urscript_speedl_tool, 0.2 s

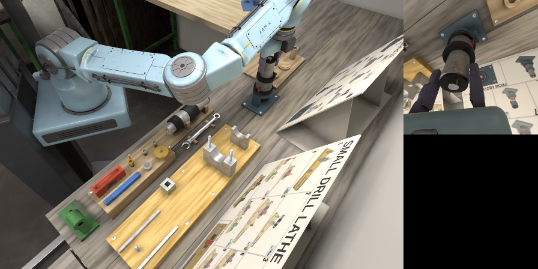R 211 479 660, -1 100 1, 82 0 57, 47. Base. Camera 636, -2 78 62, 100 2 0

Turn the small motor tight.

speedl(in_tool([0.015, -0.004, -0.003, 0.00, 0.01, -0.68]), a=5)
rq_move(88)
set_base([0.000, 0.000, 0.00])
